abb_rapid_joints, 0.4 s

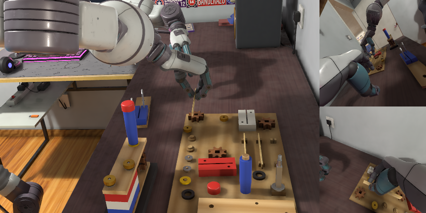R joints 123 34 -116 112 40 -58 113, 748 -9 122, 10 25 -96, 99 -14 7, 0, tips 21 48 153, 33 68 154, 9 66 155. L joints 75 55 -56 89 125 -56 -71, 729 206 99, 8 -42 -90, -15 89 -43, 60, tips 21 -18 154, 30 -99 155, 6 -99 154. Torso joints 453. Base. Camera 666 -1069 634, -2 89 -46, 100 -2 -10
T_ROB_R: MoveAbsJ [123.4,34.5,-116.2,112.1,39.6,-58.1,112.7], vmax, fine, tool0;
T_ROB_R: g_MoveTo 0.0;
T_ROB_R: Set_thumb [21.2,47.9,153.0];
T_ROB_R: Set_index [33.3,67.8,154.4];
T_ROB_R: Set_middle [8.6,66.4,154.7];
T_ROB_L: MoveAbsJ [74.8,54.6,-55.6,89.5,124.6,-56.1,-71.5], vmax, fine, tool0;
T_ROB_L: g_MoveTo 60.5;
T_ROB_L: Set_thumb [21.3,-17.7,153.5];
T_ROB_L: Set_index [29.8,-98.5,154.9];
T_ROB_L: Set_middle [5.9,-98.7,154.5];
Set_torso [452.8];
Set_base [0.0,0.0,0.0];

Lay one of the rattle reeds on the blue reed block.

T_ROB_R: MoveAbsJ [123.1,28.2,-113.8,121.6,38.5,-69.4,121.4], vmax, fine, tool0;
T_ROB_R: Set_thumb [22.1,56.4,150.4];
T_ROB_R: Set_index [32.7,64.8,153.3];
T_ROB_R: Set_middle [8.2,61.7,152.5];
T_ROB_L: MoveAbsJ [74.5,54.5,-55.7,89.2,124.6,-56.0,-71.8], vmax, fine, tool0;
T_ROB_L: g_MoveTo 60.4;
T_ROB_L: Set_thumb [21.2,-17.2,153.5];
T_ROB_L: Set_index [29.8,-98.6,154.9];
T_ROB_L: Set_middle [5.9,-98.3,154.5];
Set_torso [455.6];
Set_base [0.1,-0.1,0.0];
